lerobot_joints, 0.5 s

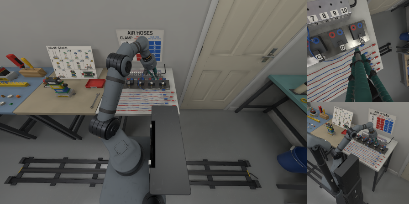R joints 46 64 42 59 -36 76 -61, -73 -591 998, -30 -17 -94, -86 -38 35, 22. Torso joints 716. Base. Head -89 52. Camera -60 94 1543, 1 -62 -79, -100 -1 0
{"j1.pos": 45.5, "j2.pos": 64.2, "j3.pos": 41.9, "j4.pos": 58.8, "j5.pos": -35.7, "j6.pos": 75.8, "j7.pos": -60.7, "grip.pos": 17, "t1.pos": 715.9, "forward.pos": 0.0, "left.pos": 0.0, "turn_left.pos": 0.0, "pan.pos": -89.4, "tilt.pos": 52.0}

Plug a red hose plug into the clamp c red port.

{"j1.pos": 44.0, "j2.pos": 60.5, "j3.pos": 50.0, "j4.pos": 64.3, "j5.pos": -62.5, "j6.pos": 72.3, "j7.pos": -65.9, "grip.pos": 17, "t1.pos": 715.9, "forward.pos": -0.1, "left.pos": 0.0, "turn_left.pos": 0.0, "pan.pos": -89.3, "tilt.pos": 52.0}
